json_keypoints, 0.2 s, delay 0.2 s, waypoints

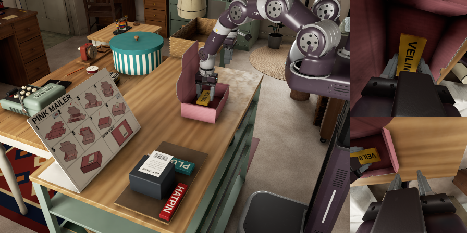R 444 -183 1041, 1 0 -100, 7 -100 0, 44. L 487 2 916, 0 0 -100, -100 -7 0, 54. Base. Camera 57 1255 1689, 35 -75 -56, -91 -42 0
{"right": {"points": [442.0, -183.3, 1161.4, 441.3, -151.5, 1041.3, 445.9, -215.5, 1041.5]}, "left": {"points": [487.1, 1.7, 1036.4, 449.8, -0.7, 916.6, 523.3, 4.1, 916.2]}, "base": [0.0, 0.0, 0.000]}

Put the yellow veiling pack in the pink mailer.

{"right": {"points": [442.2, -182.7, 1161.3, 441.5, -151.0, 1041.2, 446.2, -215.0, 1041.4]}, "left": {"points": [487.3, 2.1, 997.3, 452.6, 0.2, 877.1, 523.1, 4.0, 877.4]}, "base": [0.9, -0.1, 0.001]}
